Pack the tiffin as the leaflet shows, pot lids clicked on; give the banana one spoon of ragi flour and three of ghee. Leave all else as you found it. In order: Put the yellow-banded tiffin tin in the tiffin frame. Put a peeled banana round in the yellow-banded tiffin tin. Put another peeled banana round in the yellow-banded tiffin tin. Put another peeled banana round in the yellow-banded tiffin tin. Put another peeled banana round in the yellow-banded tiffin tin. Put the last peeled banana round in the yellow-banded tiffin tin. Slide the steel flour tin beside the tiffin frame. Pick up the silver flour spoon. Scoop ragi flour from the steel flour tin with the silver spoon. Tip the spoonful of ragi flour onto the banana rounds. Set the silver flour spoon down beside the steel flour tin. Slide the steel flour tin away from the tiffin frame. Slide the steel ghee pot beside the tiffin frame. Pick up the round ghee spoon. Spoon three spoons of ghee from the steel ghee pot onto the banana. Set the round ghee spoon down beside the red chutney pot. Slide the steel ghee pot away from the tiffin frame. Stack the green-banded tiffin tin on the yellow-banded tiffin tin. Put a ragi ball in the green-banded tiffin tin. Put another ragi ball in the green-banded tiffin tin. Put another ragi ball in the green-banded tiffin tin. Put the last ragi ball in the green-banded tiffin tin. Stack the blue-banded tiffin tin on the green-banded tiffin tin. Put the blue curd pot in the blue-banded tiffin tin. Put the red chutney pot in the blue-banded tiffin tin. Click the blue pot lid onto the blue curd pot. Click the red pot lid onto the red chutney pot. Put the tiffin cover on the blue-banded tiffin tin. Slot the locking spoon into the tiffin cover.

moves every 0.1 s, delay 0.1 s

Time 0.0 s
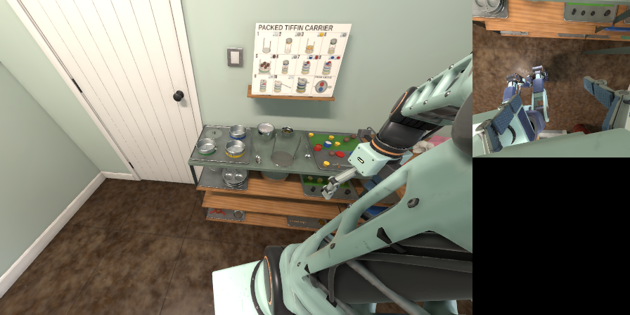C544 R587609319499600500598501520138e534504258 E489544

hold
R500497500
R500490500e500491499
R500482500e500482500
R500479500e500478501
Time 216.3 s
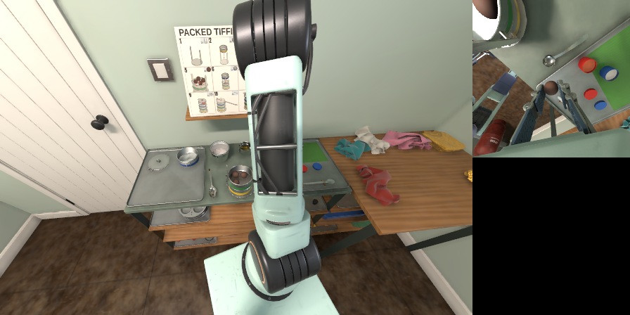C548 R549650358520598494533499594032e511514311 E480548

R461483472499509500500
R461483473499509501500
R460483474499509501500
R459484476499509500500
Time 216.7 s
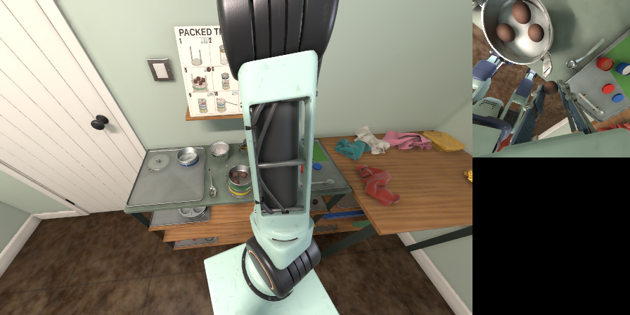C548 R534643348519598492544499590032e509509299 E480548

R456484480499511500500
R457486489500512501500
R468495510500511501500
R482504529499509501500
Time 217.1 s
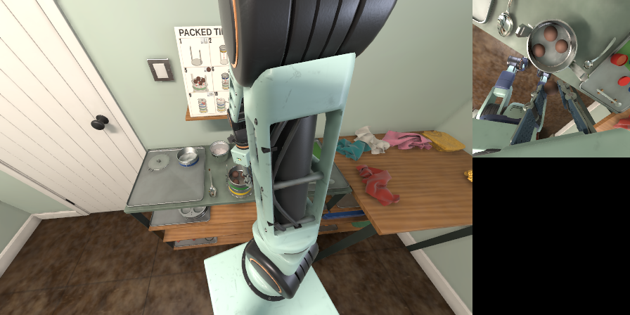C548 R516637341517598489558499582032e510506288 E480548

R492510529499506501500
R497511519500503501500
R499506508
R500502503501500500500
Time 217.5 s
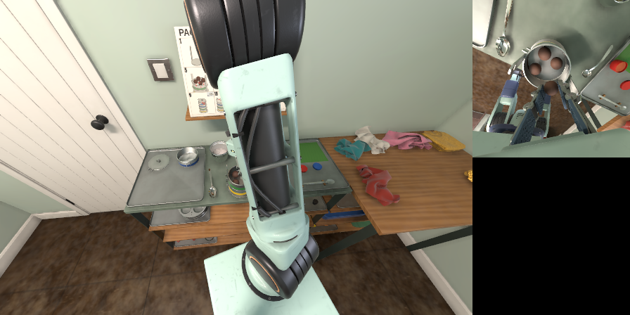C548 R512641351516598486564501577032e502511299 E480548

hold
hold
hold
hold
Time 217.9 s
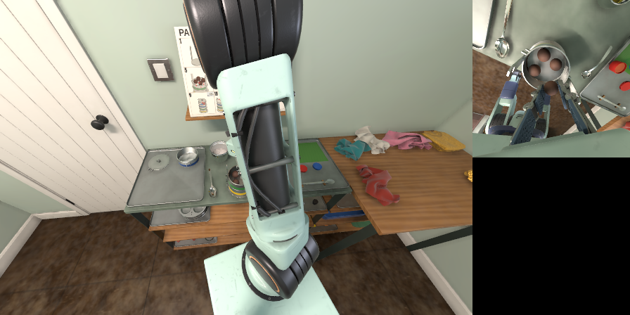C548 R512641352516598487564500577032e502510299 E480548

hold
hold
hold
hold
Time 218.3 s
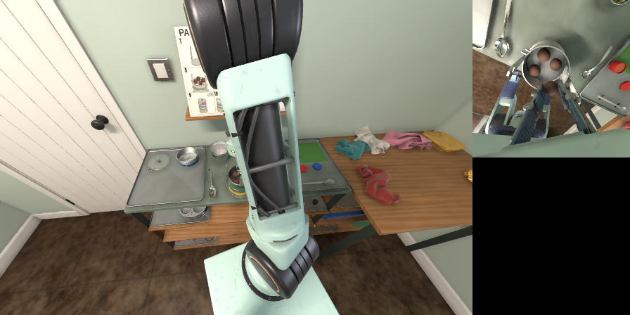C548 R512641352516598487564500577032e502510299 E480548

hold
hold
hold
hold
